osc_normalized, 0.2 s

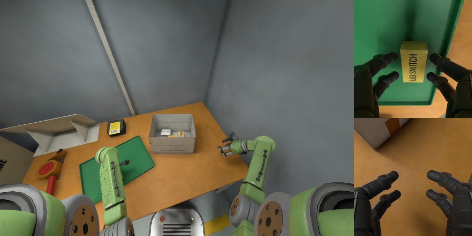R 483 -300 116, 40 41 -82, 71 -71 0, 45, tips 19 -30 146, 18 31 147, -18 31 147, -18 -30 147. L 317 369 37, -12 18 -98, -85 -53 1, 50, tips 18 34 147, 18 -32 147, -18 -32 147, -18 33 146. Base. Head 0 48. Camera 110 0 809, 67 0 -74, 0 -100 0

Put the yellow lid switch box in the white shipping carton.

[0.000, 0.000, 0.000, 0.000, 0.000, 0.000, 0.29, 0.000, 0.000, 0.000, 0.000, 0.000, 0.000, 0.000, 0.000, 0.000, 0.000, 0.000, 0.000, -0.013, 0.009, -0.057, 0.008, 0.001, 0.006, 0.15, 0.000, 0.000, 0.000, 0.000, 0.000, 0.000, 0.000, 0.000, 0.000, 0.000, 0.000, 0.000, 0.000, 0.000, 0.000, 0.000, 0.000]
